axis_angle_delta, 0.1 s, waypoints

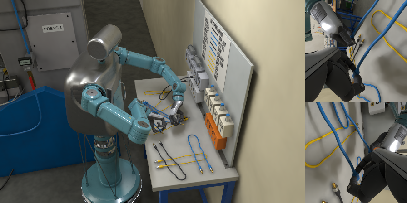R 403 -128 61, 34 -47 -81, 81 59 -1, 2, tips 19 34 106, 19 57 108, 7 45 62. L 510 -66 73, 47 -36 -80, 60 80 -1, 2, tips 18 -34 105, 18 -58 107, 7 -44 63. Base. Camera 528 -1368 1245, -11 79 -61, 99 12 -2

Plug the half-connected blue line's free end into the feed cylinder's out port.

right position: 0.0 0.1 0.1; gripper: 0.0; thumb: 0.1 0.6 -0.2; index: 0.1 -0.7 -0.4; middle: 0.0 0.0 0.0
left position: 0.0 0.0 5.4; rotation: 0.15 0.19 0.97 6.0; gripper: 0.0; thumb: 0.0 -0.4 -0.2; index: 0.1 0.6 -0.3; middle: 0.0 0.0 0.0
base: 0.0 0.0 0.0
